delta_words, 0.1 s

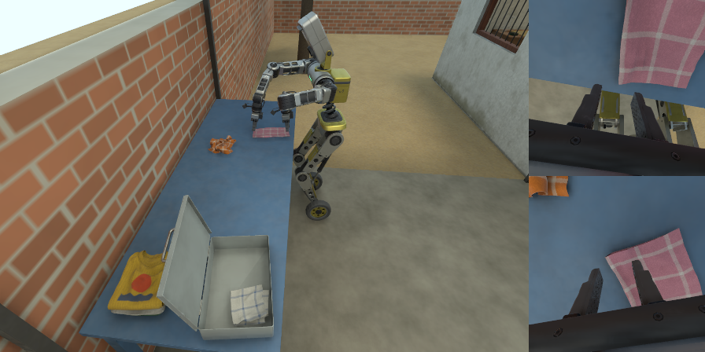R -81 935 1613, -15 99 -2, 13 4 99, 40. L 144 934 1601, 14 99 2, 13 -4 99, 40. Base. Camera 1013, -1 65 76, 100 1 0

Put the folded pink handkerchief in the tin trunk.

R right 8 up 7 away 27 tipnear 2 cw 9 tipright 2 L left 13 up 7 near 14 tipaway 2 cw 9 tipleft 2 open 1 B500500500
